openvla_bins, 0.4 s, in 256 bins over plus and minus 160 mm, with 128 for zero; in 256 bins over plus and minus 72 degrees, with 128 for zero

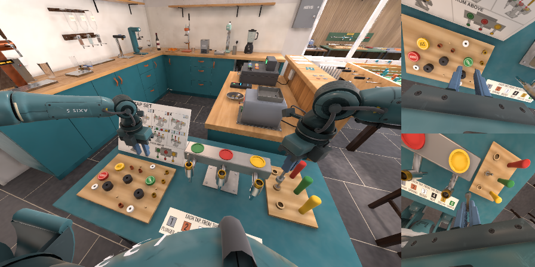R 255 96 388, 0 77 64, 92 -26 30, 7. L -236 76 549, 0 77 64, 98 14 -17, 28. Base. Head 11 40. Camera 591, 0 -77 -64

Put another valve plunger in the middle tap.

61 103 120 128 128 128 0 128 128 128 128 128 128 64 128 128 128 128 128
